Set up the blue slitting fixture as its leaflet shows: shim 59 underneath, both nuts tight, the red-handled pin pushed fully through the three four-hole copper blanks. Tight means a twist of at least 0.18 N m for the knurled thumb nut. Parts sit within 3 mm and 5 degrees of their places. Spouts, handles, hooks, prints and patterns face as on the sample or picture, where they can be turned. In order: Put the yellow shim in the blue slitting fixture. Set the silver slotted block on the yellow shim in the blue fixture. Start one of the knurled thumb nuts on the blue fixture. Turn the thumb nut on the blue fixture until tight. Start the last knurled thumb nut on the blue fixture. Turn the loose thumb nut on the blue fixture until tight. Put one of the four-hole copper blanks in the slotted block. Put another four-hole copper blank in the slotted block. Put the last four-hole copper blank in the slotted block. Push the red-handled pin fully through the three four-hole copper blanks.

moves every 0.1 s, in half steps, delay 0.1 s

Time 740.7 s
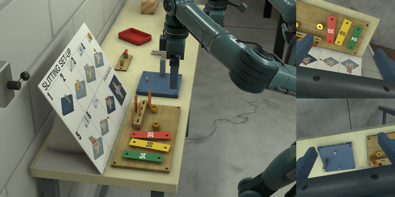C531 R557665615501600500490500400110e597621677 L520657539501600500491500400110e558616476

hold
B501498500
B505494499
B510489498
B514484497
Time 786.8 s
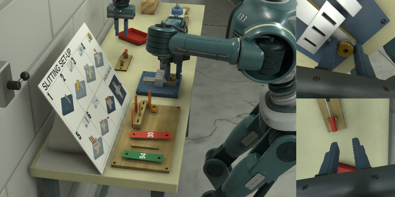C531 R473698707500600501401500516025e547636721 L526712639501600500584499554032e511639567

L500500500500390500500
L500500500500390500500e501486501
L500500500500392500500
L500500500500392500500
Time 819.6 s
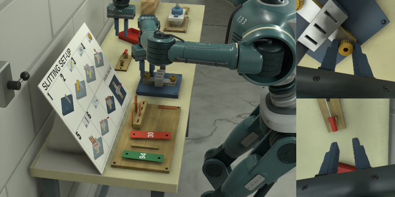C531 R473698707500600501401500516025e547638721 L501712642501600500410501457033e511648568

L500500500500396500500
L500498500500392500500
L500500500500392500500
L500500500500390500500
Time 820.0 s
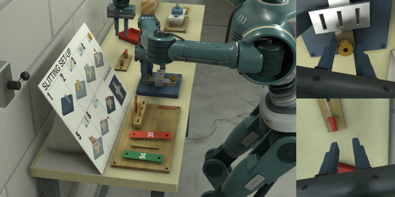C531 R473698707500600501401500516025e547637721 L501712642500600500469500405033e511647569

L500500500500390500500
L500498500500390500500
Re499500499 L500500500500390500500e500492500
L500500500500390500500
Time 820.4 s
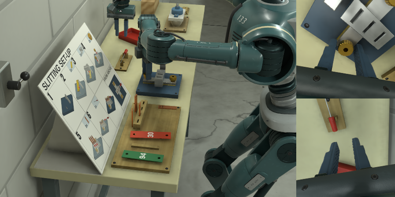C531 R473698707500600501401500516025e547637721 L501712642501600499550499413033e511646569

L500498500500392500500
L500500500500392500500
L500502500501390501500
L501500501501390501500
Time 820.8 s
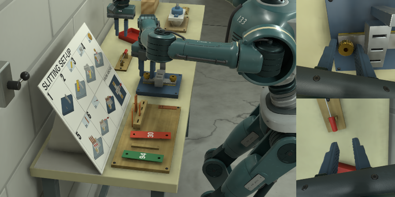C531 R473698707500600501401500516025e547637721 L501712642500600500599500489033e511645569

L500500500500390500500
L500500500501392499500
L500500500500392500500
L500500500500390500500e501486501
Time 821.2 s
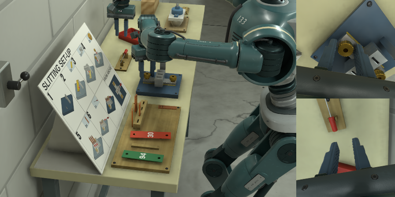C531 R473698707500600501401500516025e547637721 L501712642501600500582500557033e511645569

L500500500500390500500
L500498500500392500500
L500500500500392500500
L500500500500390500500
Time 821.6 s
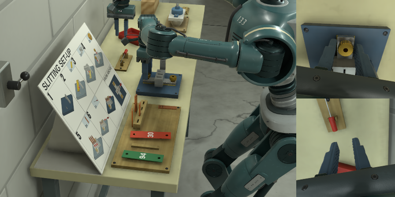C531 R473698707500600501401500516025e547637721 L501712642501600500513500599033e511643569

L500500500500390500500
L500500500500392500500
L500500500500392500500
L500500500500390500500
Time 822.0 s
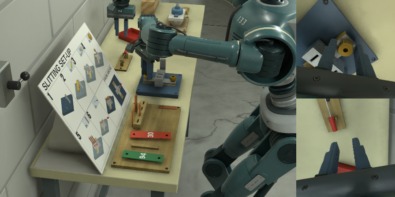C531 R473698707500600501401500516025e547637721 L501712642501600500435501576033e511641570

L500500500500390500500
L500500500500398500500
L500500500500438500500
L500500500500478500500
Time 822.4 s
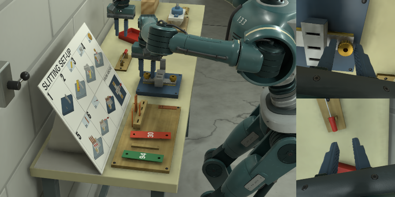C531 R473698707500600501401500516025e547637721 L501712642501600500402501518033e511640570

hold
hold
L500500500500546500487
L500500500500592500500
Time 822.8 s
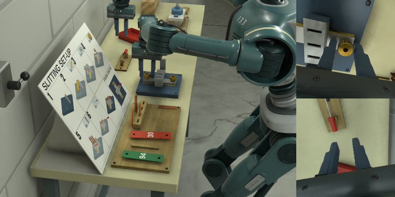C531 R473698707500600501401500516025e547637721 L501712642500600500405501530029e511640570

L500500500500608500500
L500500500500610500500
L500500500500610500500
L500500500500610500500
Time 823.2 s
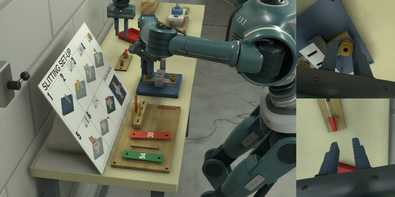C531 R473698707500600501401500516025e547637721 L502712642501600500467500595026e511642569

L500500500500610500500
L500500500500610500500
L499500501500608500500
L499500501500608500500
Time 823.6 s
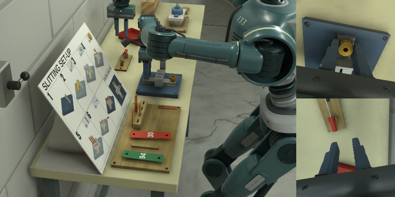C531 R473698707500600501401500516025e547637721 L502712642501600500539500592026e511644569

L499500501500610500500
L499500501500610500500
L499500501500610500500
L499500501500610500500
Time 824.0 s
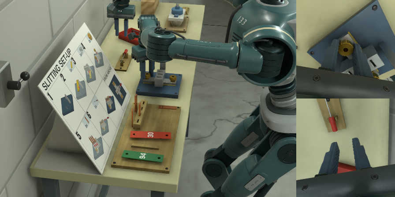C531 R473698707500600501401500516025e547637721 L502712642501600500597499523026e511645569

L499500501500608500500
L499500501500608500500
L499500501500610500500e500496503
Re501502501 L499500501501610501500
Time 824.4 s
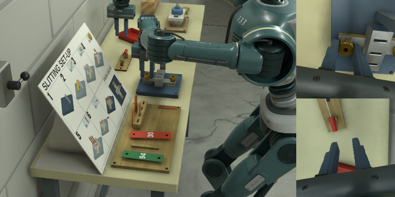C531 R473698707500600501401500516025e547637721 L501712642501600500588499452026e511646569

L500500500501610501500
L500500500500610500500
L500500500500610500500
L500500500501608501500
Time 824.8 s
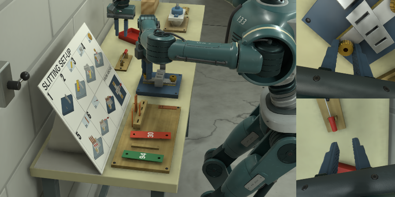C531 R473698707500600500401500516025e547638721 L501712642501600500513500401026e511647569

L500500500500608500500
L500500500500610500500
L500500500500610500500
L500500500500610500500
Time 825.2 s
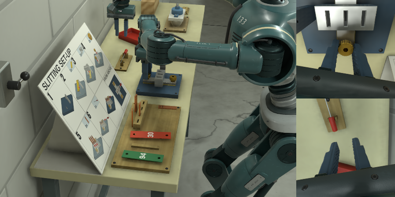C531 R473698707500600501401500516025e547638721 L501712642501600500444500417026e511647569

L500500500500610500500
L500500500500594500510
L500500500500516500507
L500500500500434500500
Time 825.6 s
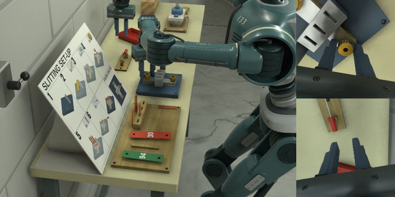C531 R473698707500600501401500516025e547638721 L501712642501600500410500457032e511648569

L500500500500398500500e499494499
L500500500500392500500
L500502500500390500500
L500502500500390500500
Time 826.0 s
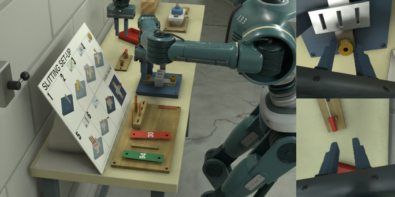C531 R473698707500600501401500516025e547637721 L501712642500600500468500405033e511647569

L500500500500390500500
L500498500500390500500
L500500500500392500500e501490499
L500500500500392500500
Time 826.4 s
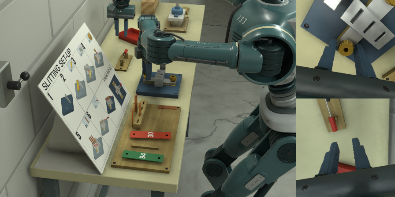C531 R473698707500600501401500516025e547638721 L501713642501600499557499418033e511646569

L501498501501390501500
L501500501501390501500
L500502500500390500500
L499500499501392499500
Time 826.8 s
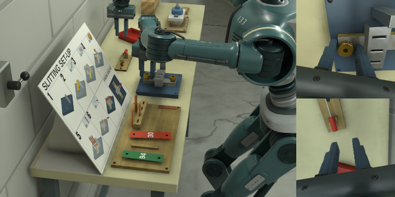C531 R473698707500600501401500516025e547638721 L501713643500600500597500478033e511645569

L500500500501392499500
L500500500500390500500
L500500500500390500500
L500498500500392500500
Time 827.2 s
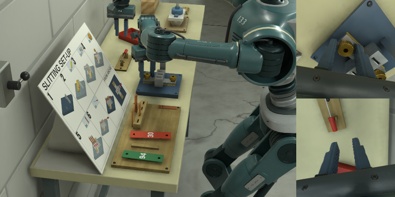C531 R473698707500600501401500516025e547638721 L501713642501600500582499557033e511645569

L500500500500392500500
L500500500500390500500
L500500500500390500500e501486501
L500500500500392500500
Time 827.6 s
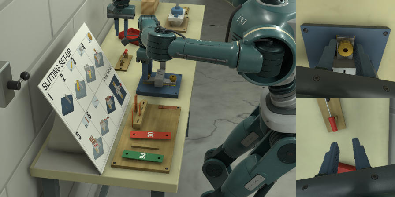C531 R473698707500600501401500516025e547638721 L501712642501600500513500599033e511643569

L500500500500390500500
L500500500500390500500
L500500500500390500500
L500500500500392500500
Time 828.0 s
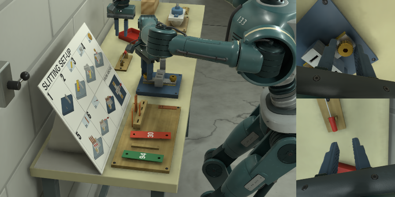C531 R473698707500600501401500516025e547638721 L501712642500600500435500576033e511642570

L500500500501392499500
L500500500501398499500
L500500500500436500500
hold
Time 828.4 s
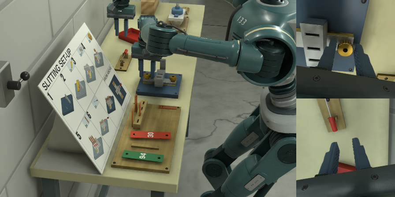C531 R473698707500600501401500516025e547638721 L501712642500600500402500517033e511640570

hold
hold
L500500500500546500487
L500500500500592500500
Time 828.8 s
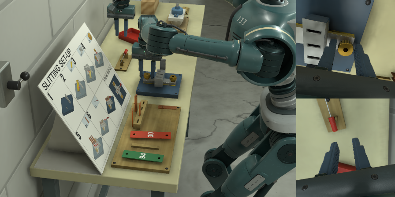C531 R473698707500600501401500516025e547638721 L502712643501600500405500531031e511641570

L499500499500608500500
L499500499500610500500
L499500499500608500500
L499500499499608501500
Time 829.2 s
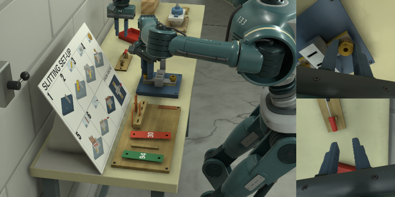C531 R473698707500600501401500516025e547638721 L502712642501600500458500591026e511643569

L497500500499610501500
L497500500499610501500
L497500500499608501500
L497500500500610500500
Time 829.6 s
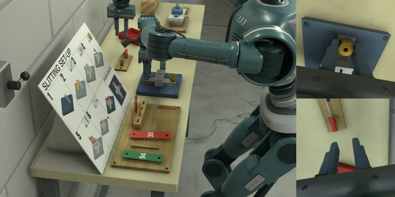C531 R473698707500600501401500516025e547638721 L502712642501600500539500592026e511644569

L499500501500610500500
L499500501501608501500
L499500501501610501500
L499500501501610501500
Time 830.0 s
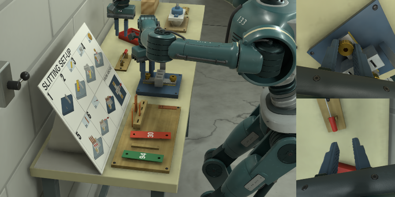C531 R473698707500600501401500516025e547638721 L502713642501600499594499533026e511646569

L499500501501610501500
L499500501501608501500
L499500501501610501500
L500500503501610501500
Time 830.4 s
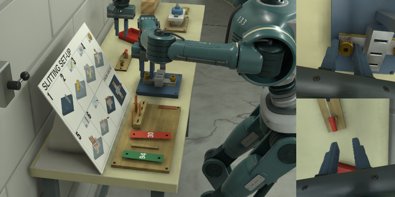C531 R473698707500600501401500516025e547638721 L501713642501600499588499452026e511647569

L500500503501610501500
L501500501500610500500
L501500501501610499500e500496500
L501500501501608499500
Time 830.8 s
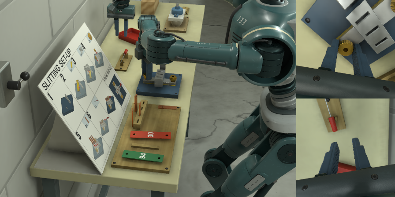C531 R473698707500600501401500516025e547638721 L501713642501600499524499403026e511647569

L501500501500610500500
L501500501501610499500
L500500500501610499500
L500500500500608500500
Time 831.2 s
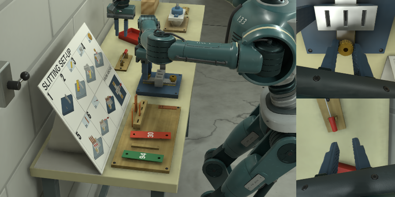C531 R473698707500600501401500516025e547638721 L501713643500600500436500424026e511647569

L501500499500608500500
L501500499500594500510
L501500499500520500507
L500500500500440500500
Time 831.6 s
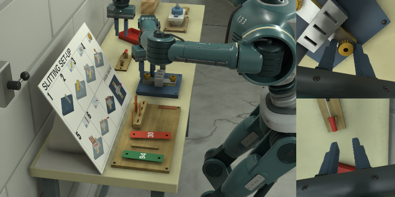C531 R473698707500600501401500516025e547638721 L502713642500600500409500458033e511648569

L499502499500404500500
L500502500500398500500
L500500500501398499500
L500500500501398499500
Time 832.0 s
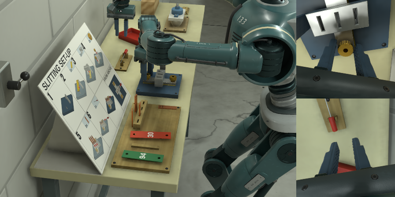C531 R473698707500600501401500516025e547638721 L501713642501600500472500404033e511648569

L500500500500398500500
L500500500500398500500
Re500500500 L500500500500398500500e501490501
L500500500500398500500
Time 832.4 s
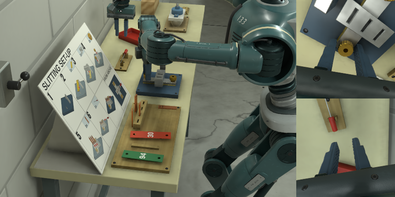C531 R473698707500600501401500516025e547638721 L502713642501600500547500412033e511647569

L499498501500398500500
L500500500500398500500
L500500500500398500500
L500500500500398500500
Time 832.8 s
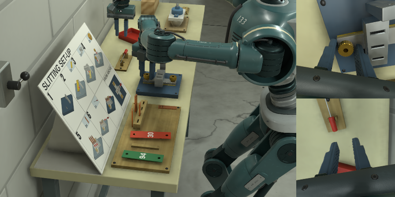C531 R473698707500600501401500516025e547638721 L501713642501600500592499461033e511646569

L500500500500398500500
L500500500500398500500
L500500500500398500500
L500500500500404500500
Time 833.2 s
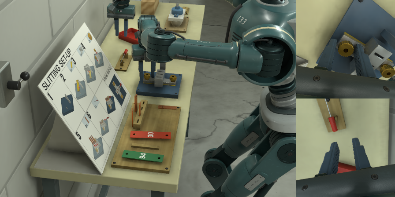C531 R473698707500600501401500516025e547638721 L501713642501600500593499537033e511645569

L500500500500442500500
L500500500500480500500
hold
hold
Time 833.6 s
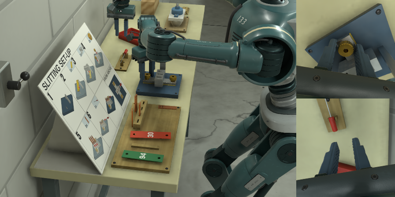C531 R473698707500600501401500516025e547638721 L501713642501600500580500561033e511645569

L500500500500544500487
L500500500500588500500
L500500500500602500500
L500500500500602500500
